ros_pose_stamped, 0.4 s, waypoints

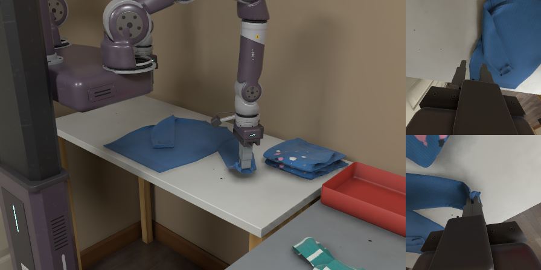R 329 -354 55, -1 0 -100, -54 -84 0, 4. L 402 166 164, 0 0 -100, -1 -100 0, 34. Base. Camera -602 -1049 624, 68 63 -38, 68 -73 0
right_pose: {position: {x: 0.3291, y: -0.3542, z: 0.0546}, orientation: {x: 0.960, y: -0.281, z: -0.003, w: 0.001}}
right_gripper: {position: 0.0038}
left_pose: {position: {x: 0.4023, y: 0.1662, z: 0.1635}, orientation: {x: 1.000, y: -0.004, z: -0.001, w: 0.001}}
left_gripper: {position: 0.0337}
base: {forward: 0.0000, left: 0.0000, turn_left: 0.000}

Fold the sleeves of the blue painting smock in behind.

right_pose: {position: {x: 0.3282, y: -0.3250, z: 0.0992}, orientation: {x: 0.978, y: -0.210, z: -0.007, w: 0.008}}
right_gripper: {position: 0.0043}
left_pose: {position: {x: 0.4024, y: 0.1664, z: 0.1634}, orientation: {x: 1.000, y: -0.004, z: -0.001, w: 0.001}}
base: {forward: -0.0001, left: 0.0001, turn_left: 0.000}
